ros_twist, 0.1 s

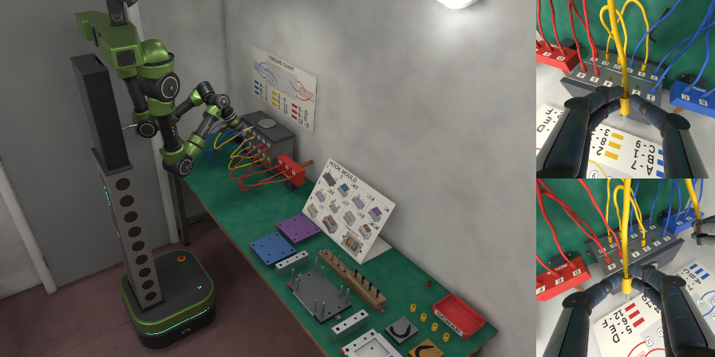R 510 -79 1142, 57 37 -74, 0 89 45, 8, tips 0 -12 145, 12 11 147, -12 14 147. L 519 110 1120, 54 -20 -82, -3 97 -25, 8, tips 0 13 144, 12 -11 146, -12 -13 147. Base. Camera -368 -1716 2150, 43 69 -57, 85 -53 -1

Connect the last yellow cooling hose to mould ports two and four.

right_twist: {linear: {x: 0.069, y: 0.037, z: -0.171}, angular: {x: 0.07, y: 0.78, z: 0.35}}
right_gripper: {position: 0.000}
right_thumb: {thumb_x: 0.000, thumb_y: 0.000, thumb_z: 0.000}
right_index: {index_x: 0.000, index_y: 0.000, index_z: 0.000}
right_middle: {middle_x: 0.000, middle_y: 0.000, middle_z: 0.000}
left_twist: {linear: {x: 0.086, y: 0.037, z: -0.210}, angular: {x: 0.42, y: 0.80, z: -0.23}}
left_gripper: {position: 0.000}
left_thumb: {thumb_x: 0.000, thumb_y: 0.000, thumb_z: 0.000}
left_index: {index_x: 0.000, index_y: 0.000, index_z: 0.000}
left_middle: {middle_x: 0.000, middle_y: 0.000, middle_z: 0.000}
cmd_vel: {linear: {x: 0.000, y: 0.000}, angular: {z: 0.00}}
